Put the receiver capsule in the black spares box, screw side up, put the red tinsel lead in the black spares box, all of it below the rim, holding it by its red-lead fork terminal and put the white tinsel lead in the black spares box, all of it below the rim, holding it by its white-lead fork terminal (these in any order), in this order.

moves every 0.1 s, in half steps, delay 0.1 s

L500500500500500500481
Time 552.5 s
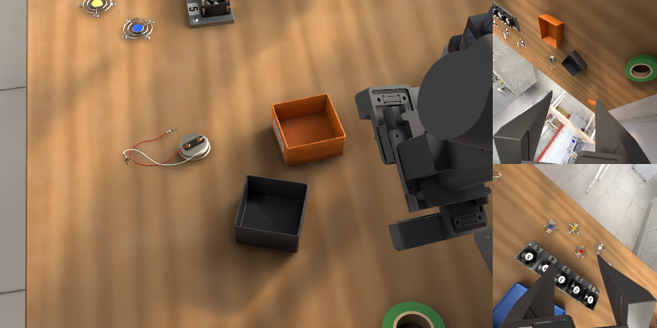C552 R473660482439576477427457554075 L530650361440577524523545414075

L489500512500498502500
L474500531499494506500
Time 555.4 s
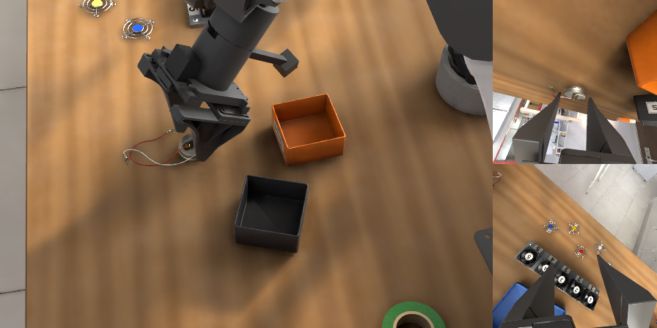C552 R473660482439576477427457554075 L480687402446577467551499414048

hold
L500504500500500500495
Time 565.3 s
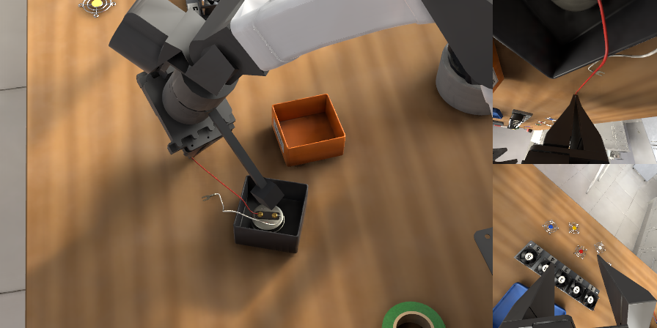C552 R473660482439576477427457554075 L480689402471586542416499446001

L510512494497500495505
hold
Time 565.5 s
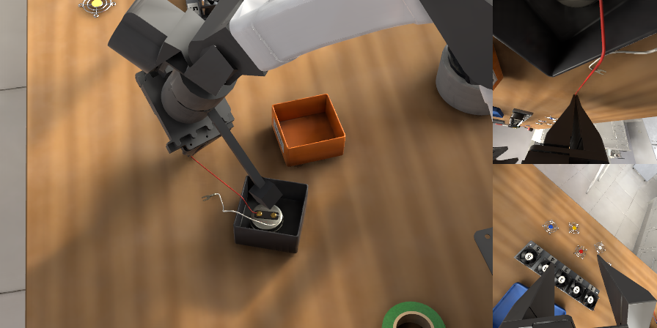C552 R473660482439576477427457554075 L480689402471586542416499446001

hold
hold
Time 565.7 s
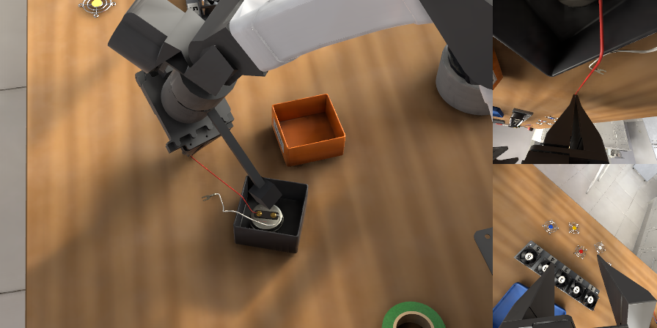C552 R473660482439576477427457554075 L480689402471586543416499446002

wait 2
L517494488499498496500
L523474481500494498500
L530446478502492500500
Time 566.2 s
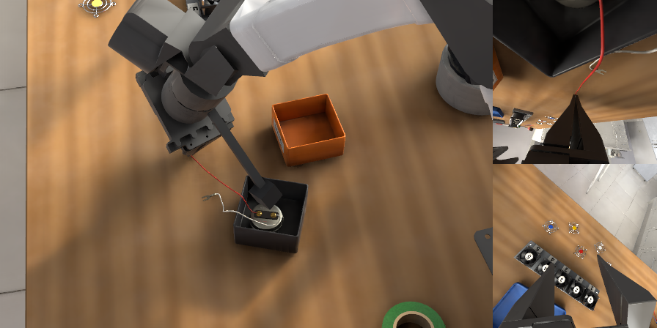C552 R473660482439576477427457554075 L481688401472586542416499445002

L531426475503490503500
L536422470505488503500
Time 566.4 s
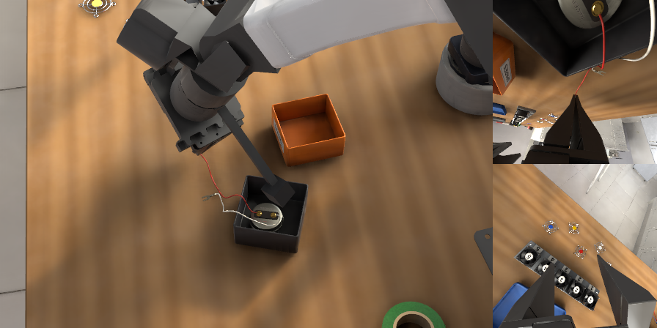C552 R473660482439576477427457554075 L484682399470585542418499443002

L540424462507486504500
L548430456510486509500
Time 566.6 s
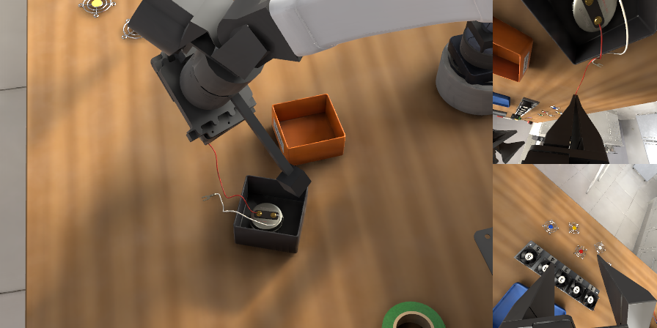C552 R473660482439576477427457554075 L487675396467584543420499440002

L555434450512486511500
L561446443514486512500
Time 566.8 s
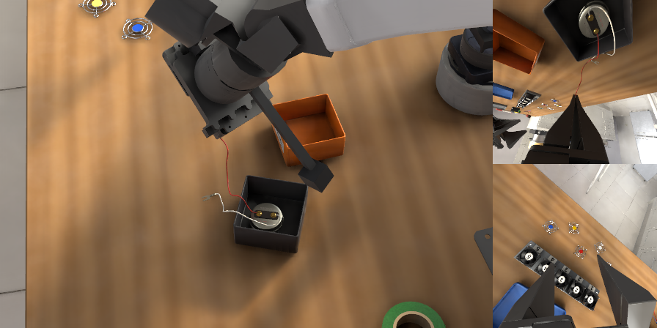C552 R473660482439576477427457554075 L491668392462581544423499436002

L565456437514484512500
L569472436516484512500
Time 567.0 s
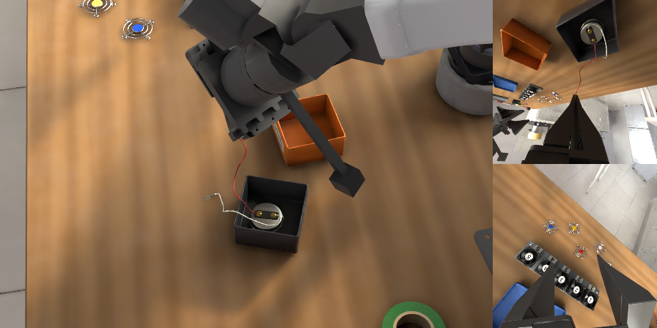C552 R473660482439576477427457554075 L497663386456577546426499432002

L566488440516484512500
L552520455510486509500
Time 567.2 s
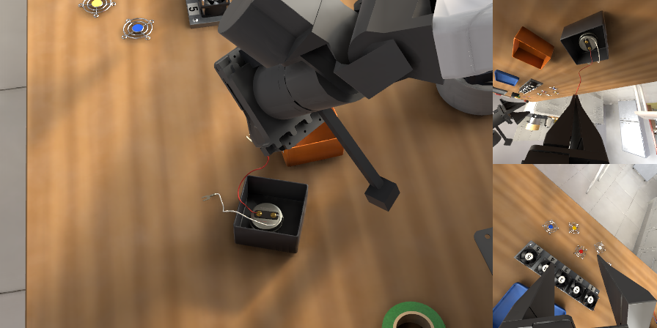C552 R473660482439576477427457554075 L503660380450573547430499428002

L533548473503488503500
L520556486502490500500
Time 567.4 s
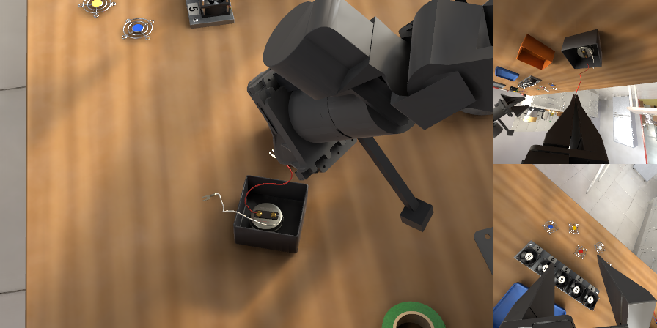C552 R473660482439576477427457554075 L507663376446570547434499425002

L512550493500492500500
L505532495
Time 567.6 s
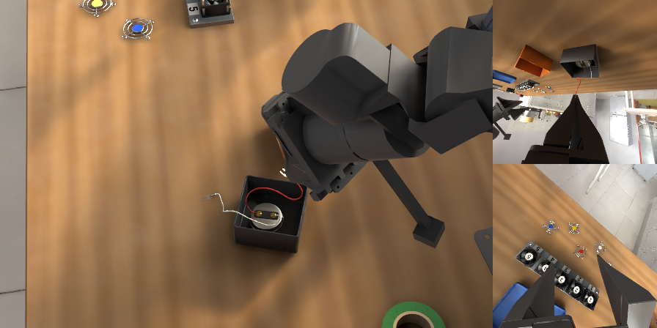C552 R473660482439576477427457554075 L509668375445570545436499423002

L501514496
hold
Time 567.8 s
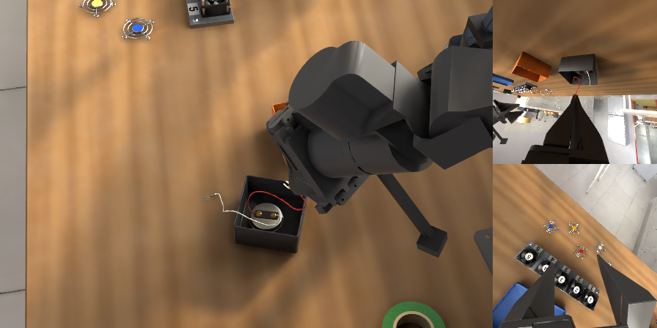C552 R473660482439576477427457554075 L509671374445570544437499423002

hold
L484508508
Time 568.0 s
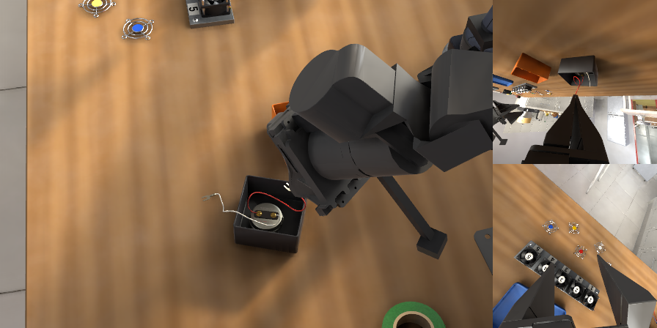C552 R473660482439576477427457554075 L509671374445570544437499423002

L467514519
L451522525
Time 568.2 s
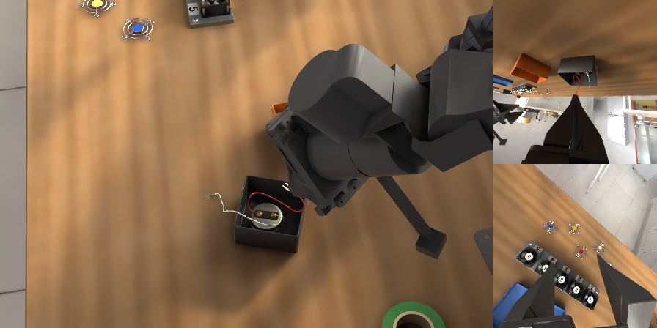C552 R473660482439576477427457554075 L508672375445571544437499423002

L448528528498498500500
L462538520
